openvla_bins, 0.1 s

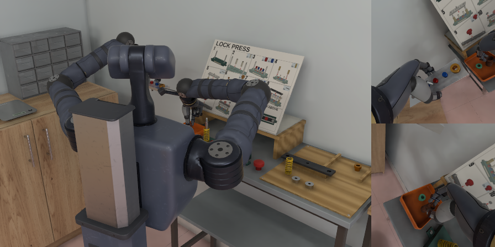R 16 1 1672, 2 91 42, 24 -41 88, 16, tips 15 29 124, 24 61 125, 6 60 125, -10 43 56, -22 41 51. L -149 -173 1725, 2 91 41, -70 31 -65, 49, tips 15 -14 125, 24 -79 126, 7 -79 125, -10 -42 56, -22 -42 51. Base. Camera 1561, -1 -91 -42

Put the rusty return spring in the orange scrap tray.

128 128 128 128 128 128 50 128 127 128 128 129 128 128 129 128 128 128 128 128 128 128 128 128 128 128 128 128 93 128 128 128 128 128 128 128 128 128 128 128 128 128 128 128 128 128 128
